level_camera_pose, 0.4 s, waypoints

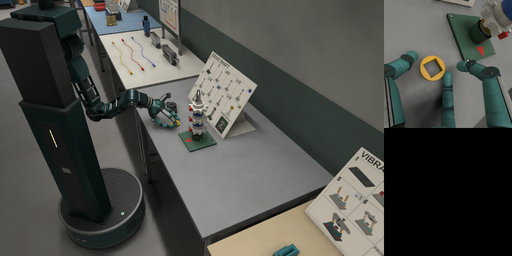R -90 819 1070, 70 65 -30, -32 -8 -94, 50, tips 0 -67 153, 24 14 153, -4 2 150. Base. Camera 839, 1 62 79, 100 -1 0
R477705517570565470468492406050t500500500i500500500m500500500 B500500500

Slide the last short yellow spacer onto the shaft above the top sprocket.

R477705517569565470467492406040t500520500m496502503
